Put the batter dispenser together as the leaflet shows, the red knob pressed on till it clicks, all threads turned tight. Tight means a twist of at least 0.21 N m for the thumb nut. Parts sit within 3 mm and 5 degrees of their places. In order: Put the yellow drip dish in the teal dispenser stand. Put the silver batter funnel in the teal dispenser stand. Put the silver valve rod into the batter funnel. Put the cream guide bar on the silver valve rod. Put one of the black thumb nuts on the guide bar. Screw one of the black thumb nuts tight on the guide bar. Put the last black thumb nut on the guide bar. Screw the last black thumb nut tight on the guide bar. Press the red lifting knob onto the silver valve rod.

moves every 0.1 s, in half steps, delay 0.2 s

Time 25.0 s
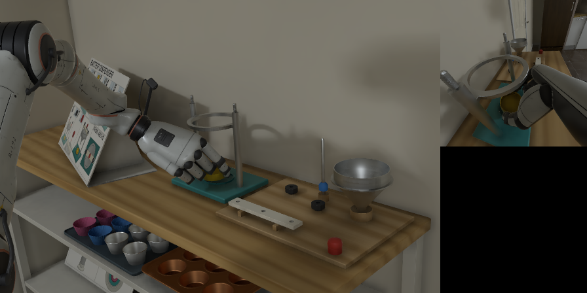C518 R487619564550574545567500425041t521523676i521607678m509564590r486560580l469559573e418527466

hold
hold
hold
hold
hold
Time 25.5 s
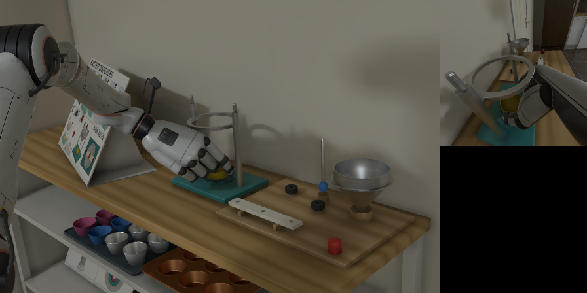C518 R488618565550574545567500426041t521523676i521607678m509564590r486560580l469559573e418528466

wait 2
R498500497t500514498m500500499r500501499
R498504497
R498506497
R499506498
R499506498
R500506497
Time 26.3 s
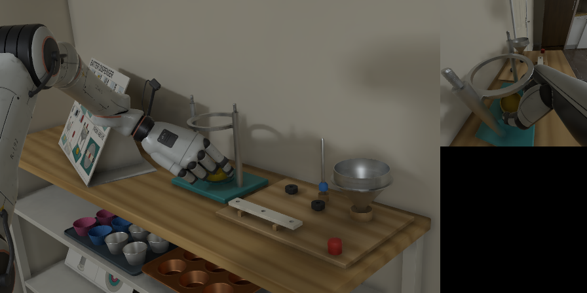C518 R488620565550574545567500426041t521523676i521607678m509564589r486561580l469559572e418528467

R500506497
R500506497
R499506498
hold
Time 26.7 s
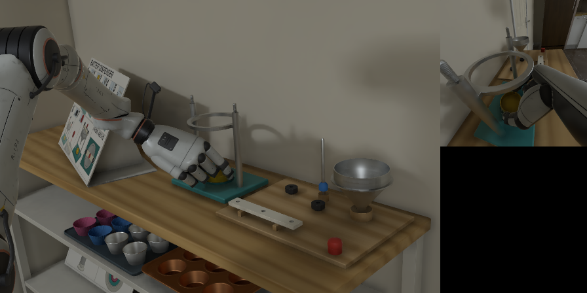C518 R488621565550574545567500426041t521523676i521607678m509564589r486561580l469559572e418529467

hold
R500498497
hold
hold
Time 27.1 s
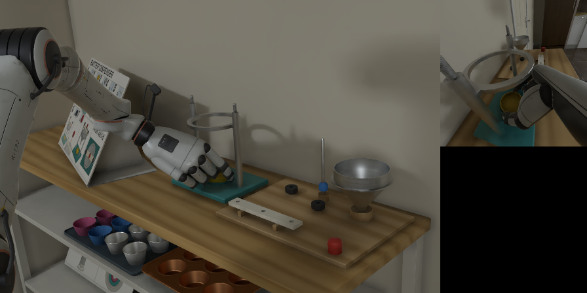C518 R488622565550574545567500426041t521523676i521607678m509564589r486561580l469559572e418529468

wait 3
R498498497t500509499i501491499
Rt500502500i500498500
R497496500t500499500i500501500
R496496498t500499500i500501500
R495494497t500498500i500502500
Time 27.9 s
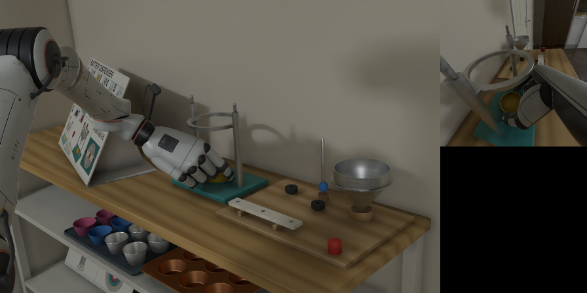C518 R488622565550574545567500426043t521522676i521608678m509564589r486561580l469559572e418529468

R493492491t500497500i500502500
R486488486t500496500i500505500m500499504r500499502l500499502
R478486479t500498500i500504500m500498509r500498506l501496504
R469488471m500497511r500498505l501497507
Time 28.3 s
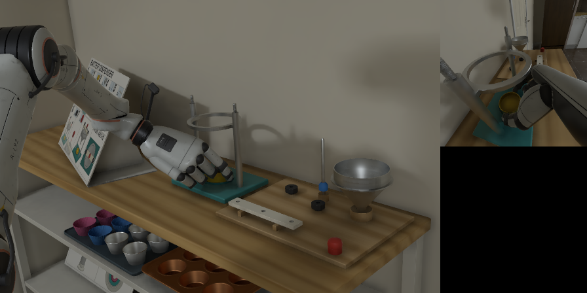C518 R486621564550574545567500426046t521520676i521611678m509564589r486561580l469559572e418528467

R461488464m500500509r500498509l501499504
R454490458m500501507l501500503
R450492453r500499506l501500502
R449494451l500500502
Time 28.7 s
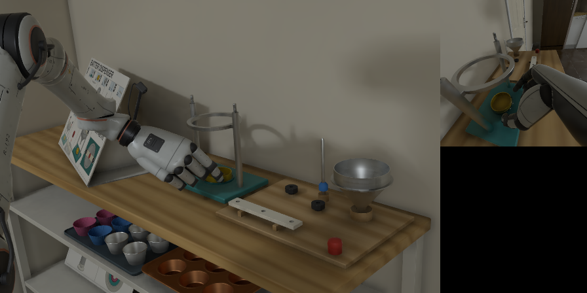C518 R479619558550573546567500426048t521518676i521614678m509561602r486558589l469556579e415523463

R452494456m500500501r500500502l500500502
R463496466l500500503
R477496477r500500501
R490498487l501500502
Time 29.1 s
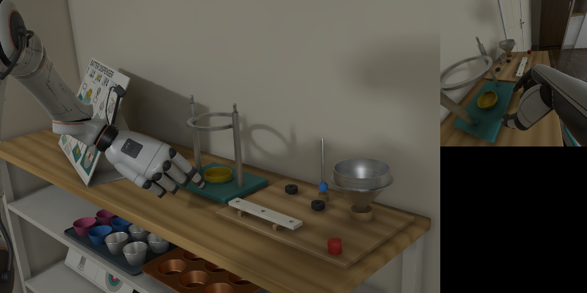C518 R468618548550573546567500426048t521518676i521614678m509562605r486557593l469556582e409515455

hold
hold
Rl500500501
hold
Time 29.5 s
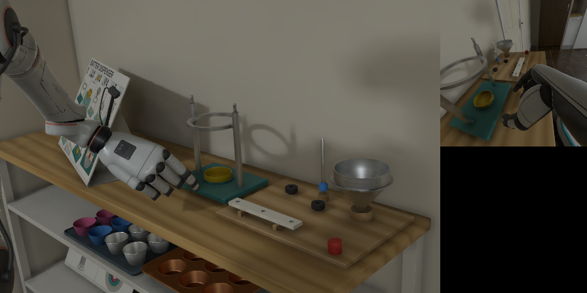C518 R467618546550574545567500426048t521518676i521614678m509562605r486557594l470556584e409515454

hold
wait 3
R512492493497494500500t500495500i500506500
R529484485493490501500t500489500i500511500
R554472475488484504500t500485500i500515500
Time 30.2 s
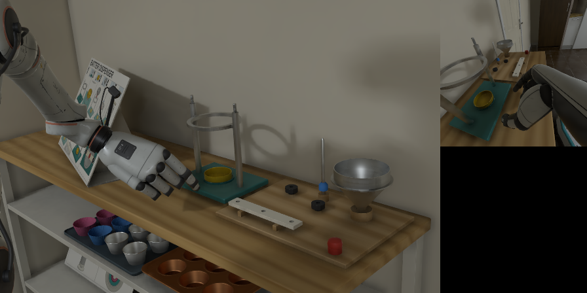C518 R468617546550574545568499427050t521517676i521616678m509562605r486557594l470556585e409514453

R574464467482478506500t500483500i500516500
R586458460481474508500t500487500i500513500
R589456460479474506500
R591454461479472506500
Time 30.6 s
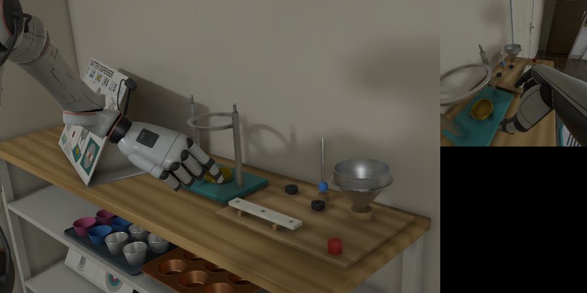C518 R481611540539581543579495439081t521497677i521636678m509562605r486557594l470556585e415507443

R593454460479472506500
R592454458481474505500
R590456459480474503500
R591458461480472503500
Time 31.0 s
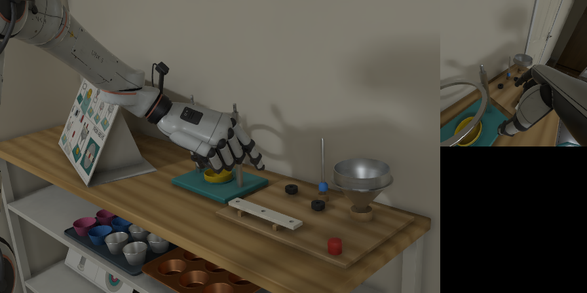C518 R501602532526589537590491458084t521495677i521639678m509562605r486557594l470556585e421502431

R593462460479472506500
R595470458479474506500
R596474460480474503500
R597476459480474503500
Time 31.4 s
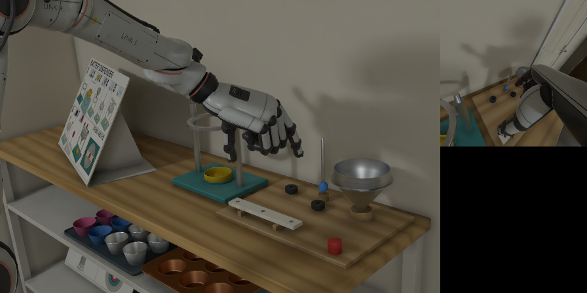C518 R517596524516595528597491477084t521495677i521639678m509562605r486557594l470556585e424501426

R596478460481474505500
R596478460481472505500
R596480460481472505500
R591482461482474504500
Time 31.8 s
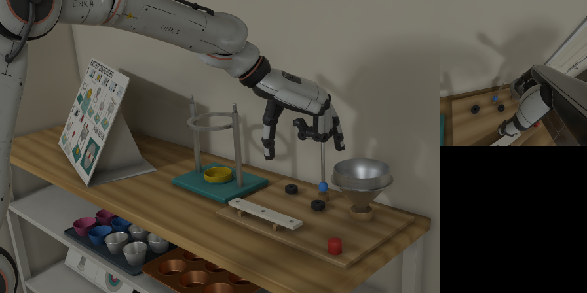C518 R540591514505599513600494501084t521495677i521639678m509562605r486557594l470556585e435504427

R583484463484478502500
R566490471488484502500
R545498480493490501500
R523504487
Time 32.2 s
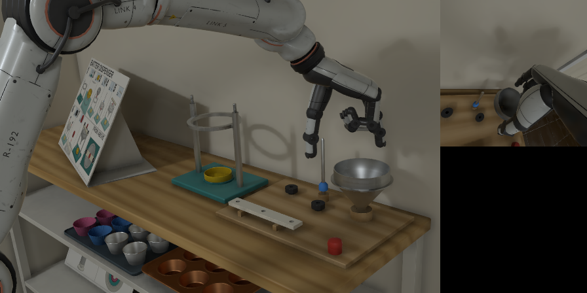C518 R558589506500600501598500519084t521495677i521639678m509562605r486557594l470556585e446510429

R509502493
R502500496
hold
hold
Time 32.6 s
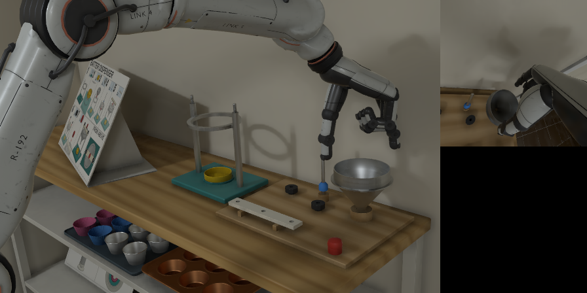C518 R561590505500600500598500521084t521495677i521639678m509562605r486557594l470556585e449511430

hold
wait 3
R500506497
R500516497
R500530497498500501500
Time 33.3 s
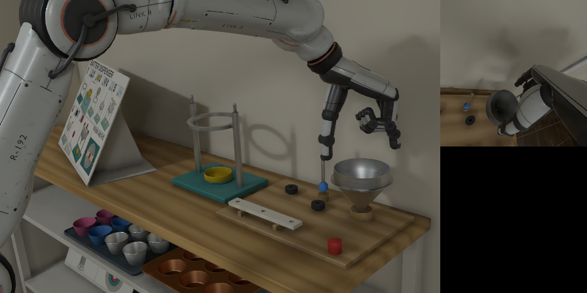C518 R561590505501600500598499520084t521495677i521639678m509562605r486557594l470556585e449511430

R500536497
R500536497
R500530497
R499522496
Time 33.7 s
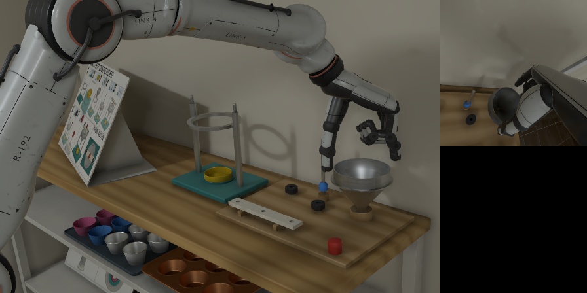C518 R562598505500600499598500520084t521495677i521639678m509562605r486557594l470556585e450512431

R498514497
hold
R499498498
hold
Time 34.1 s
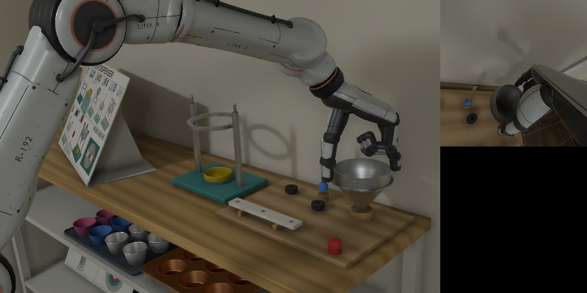C518 R562601505500600499598500520082t521496677i521637678m509562605r486557594l470556585e451513431

hold
Rt500505500i500496500
hold
Rt500505500i500496500
Rt500505500i500496500
Rt500505500i500496500
Rt500505500i500496500
Rt500499500i500496500
Rt500505500m500500499r500500499l501500499
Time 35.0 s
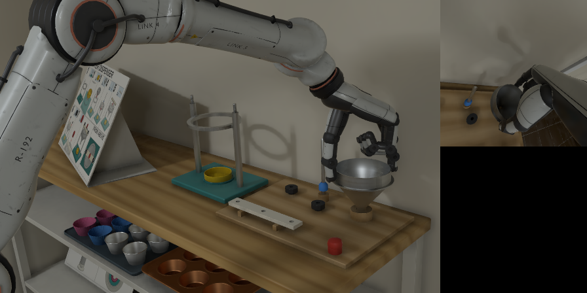C518 R562601505500600499598500520072t521503677i521631678m509562605r486557594l470556585e451513431

Rt501511501i501491501m500500496r500500496l501500496
Rt501517501i501487501m500500495
Ri501486501m500500495r500500496l501501496
Rt500516500i500485501m500500496r500500496l501501496
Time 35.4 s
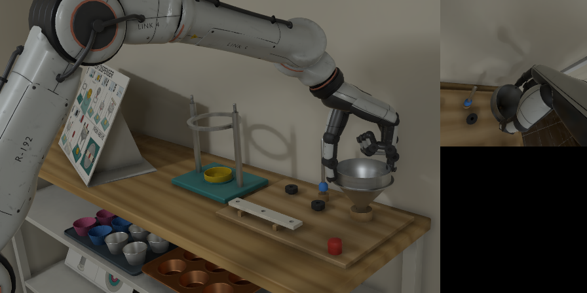C518 R562601505500600499598500520070t521505677i521629678m509562602r486557591l470556582e451513431

Rm500500496r500500496
Rm500500496r500501496l500501497
Ri501484501m500500496r500501496l500501497
R500492497m500500496r500501496l500501497
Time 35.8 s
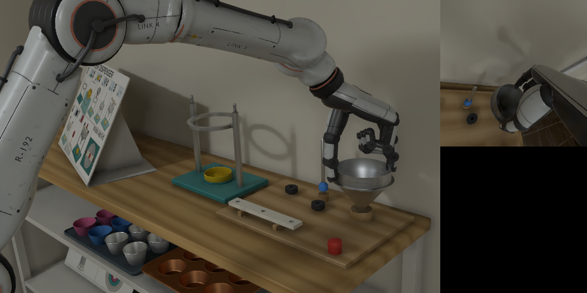C518 R562601505500600499598500520069t521506677i521630678m509562597r486557586l470557578e451513431

R498482497m500500496r499501496l500501497
R498462497
R496442498m500501497r499502498l500501498
R483434501
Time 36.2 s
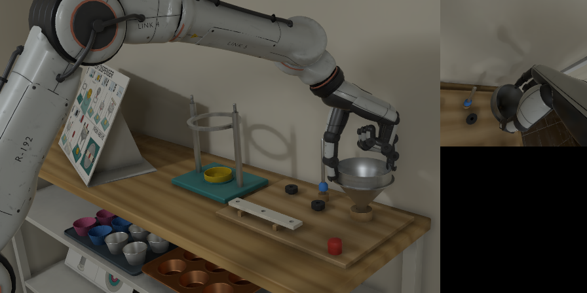C518 R562600505500600499598500520069t521506677i521629678m509562592r486558582l470558574e450513431

R462438504500498500500
R438446506500496500500m500501500r500502499
R416454510500496500500
R403458513500496500500
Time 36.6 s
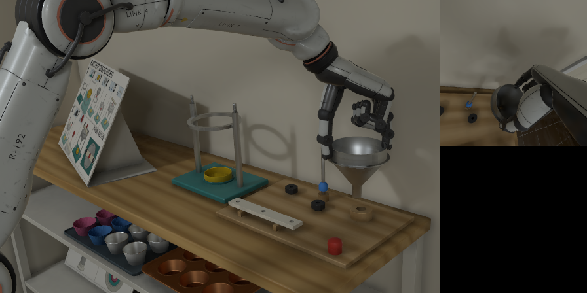C518 R556587506500600500598500521069t521506677i521629678m509563589r486560580l469559572e444508428

R397460515498494501500
R399462514
R400462518500494503500
R403462529500494503500
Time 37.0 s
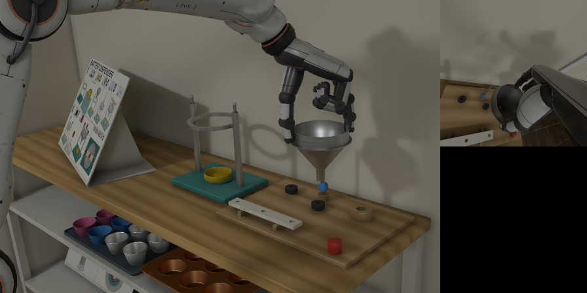C518 R536578509501600500597499525070t521506677i521629678m509564589r486561579l469559572e430501421

R410464541498494504500
R413464551498494504500
R416462559
R418462560500496503500
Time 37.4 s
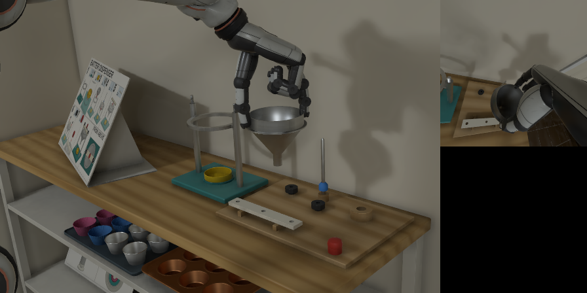C518 R518572515501600500596499528070t521506677i521629678m509564589r486561579l469559572e424499419

R419466562500494503500
R420464563501494502500
R424464565501494502500
R439468571500494503500
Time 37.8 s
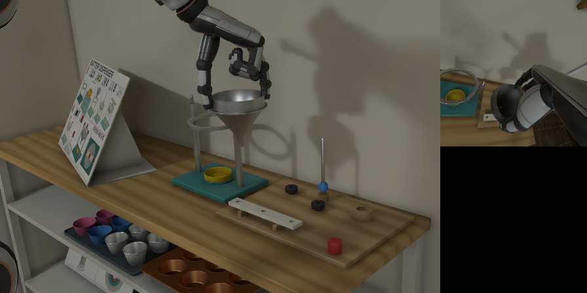C518 R498563530501600499595500531070t521506677i521629678m509564589r486561579l469559572e420499423

R461478579498494501500
R484484589500494500500
R498488594501494502500
R505494583
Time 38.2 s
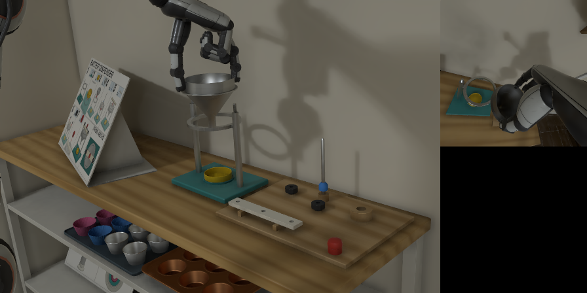C518 R487557546501600498594500535070t521506677i521629678m509564589r486561579l469559572e422505436

R504498563
R499498541503498500500
R496498518
R497498505
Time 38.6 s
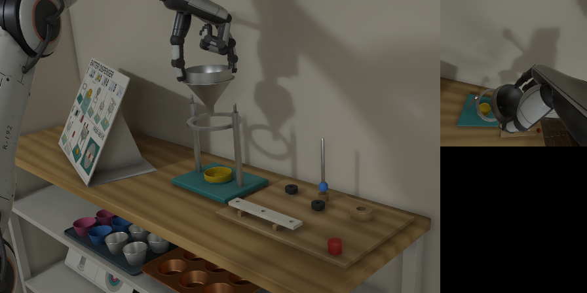C518 R487557562500600498593501537070t521506677i521629678m509564589r486561579l469559572e426514450

hold
Rt502516500
hold
hold
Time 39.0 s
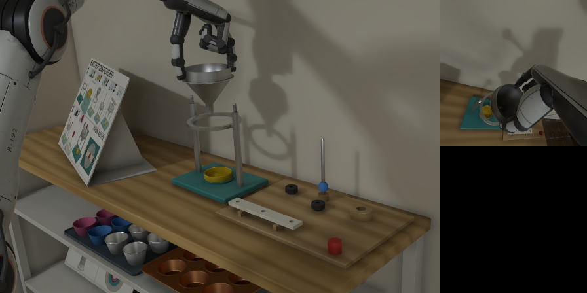C518 R487557565500600499593500538070t521506677i521629678m509564589r486561579l469559572e426516452

hold
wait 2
R500506500
R501520502
R502540506
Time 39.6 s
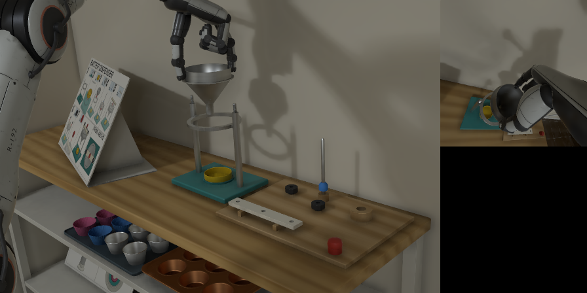C518 R487558565500600499593500538070t522506677i521629678m509564589r486561579l469559572e426516452

R502556506502500499500
R501566502
R500566497t500515500
R500556497
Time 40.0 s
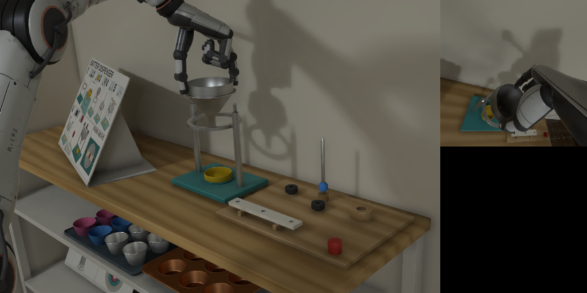C518 R488570567500600499593500538070t522506677i521629678m509564589r486561579l469559572e426515452

R499544498
R498524497
R498510497
R499500496
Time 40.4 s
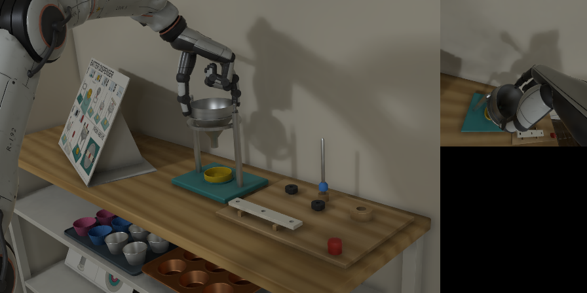C518 R488580567500600499593500538070t522506677i521629678m509564589r486561579l469559572e426515451

hold
hold
hold
hold
R499498498
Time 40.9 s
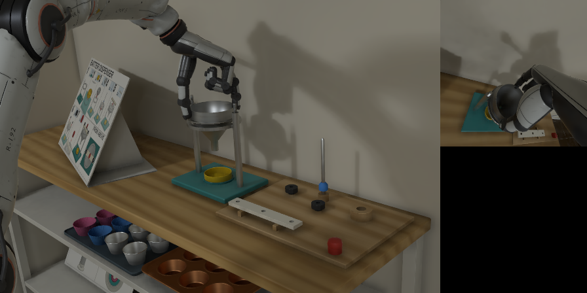C518 R488581567500600499593500538070t522506677i521629678m509564589r486561579l469559572e426515451

R499500498
R500504497
R500504497
R500506497
R499506496
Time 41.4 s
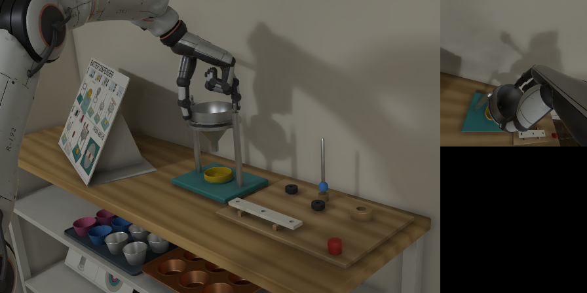C518 R488582567500600499593500538070t522506677i521629678m509564589r486561579l469559572e426515451

R499504496
R498496497t499515500
hold
hold
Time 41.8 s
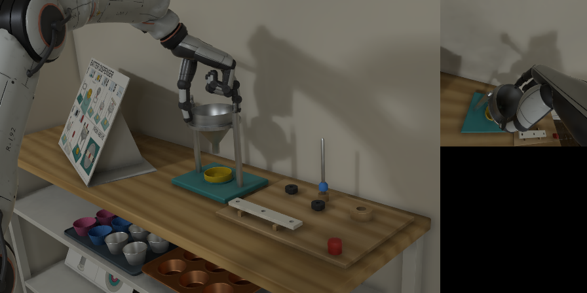C518 R488583567501600500593499538070t522506677i521629678m509564589r486561579l469559572e426515451

hold
R500496497
hold
Rt500508500i500492500
Rt500501500i500501500
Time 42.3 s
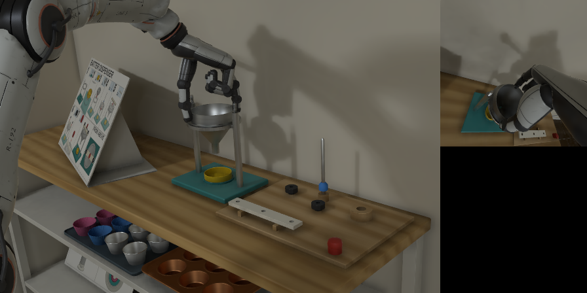C518 R488583567501600499593500538070t521506677i521629678m509564589r486561579l469559572e426515451

R498494497t500499500
Rt500499500i500501500
R498488497t500498500i500501500
R499480496t500497500i500502500
R499468496t500496500i500504500
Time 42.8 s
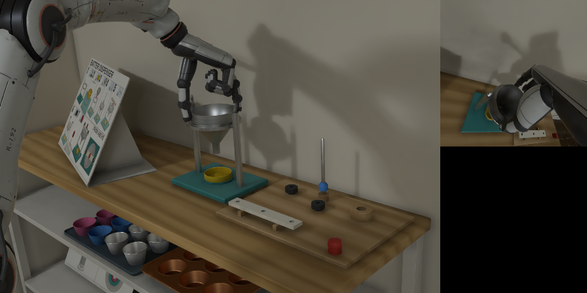C518 R488582567501600499593500538073t521504677i521632678m509564589r486561579l469559572e426515451

R499454496t500496500i500502500m500499502r500499501l500499501
R498452497499500498500m500499507r500498506l501498505
R499462498m500499508r500498505l500498504
R499478498t501499500m500500509r500498509l501498508
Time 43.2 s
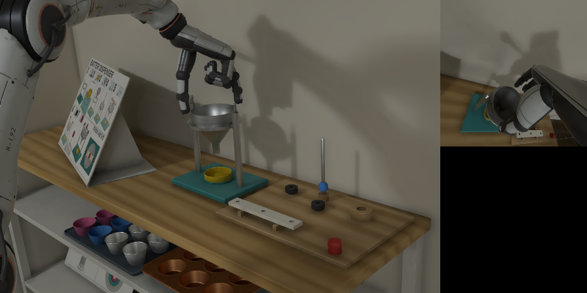C518 R488574567501600500593499538079t521499677i521635678m509563591r486560580l469559573e426515451

Rm500500508l500499505
Rm500499507r500499506l500500504
Rl501500502
Rr500500503l501500502
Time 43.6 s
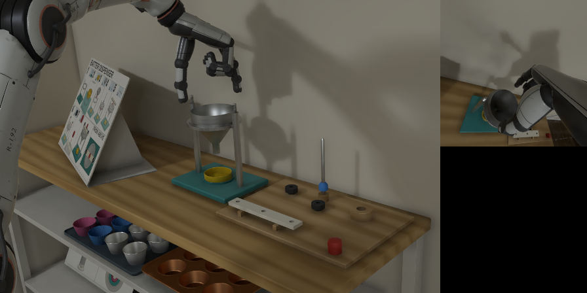C518 R488571567501600499593499538080t521498676i521635678m509563601r486557589l469556581e426515452

R505498491503502500500t500506500i500495500l501499503
R517502479503504500500t500512500i500489500
R536506461506508501500t500512500i500488500
R556512445511514501500t500512500i500489500
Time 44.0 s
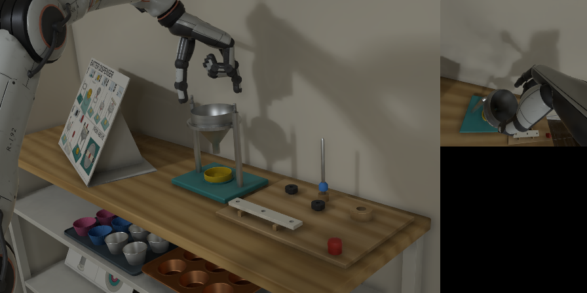C518 R489571566501600500593499537074t522501677i521632678m509562605r486557594l470555584e426514450

R574514429514520502500t500511500i500488500
R579516422514522502500t500510500i500488500
R581518418516522500500t500510500i500488500
R579518419516522500500t500509500i500488500
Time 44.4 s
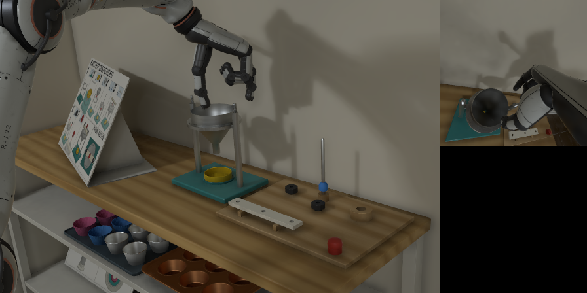C518 R500574556500600506596498528053t522515677i521617678m509562605r486557594l470555585e428509443

R579518419514522502500t500509500i500488500
R580518421514522502500t500509500i500487500
R580520421514522502500t500510500i500487500
R579524422514522499500t500510500i501488500
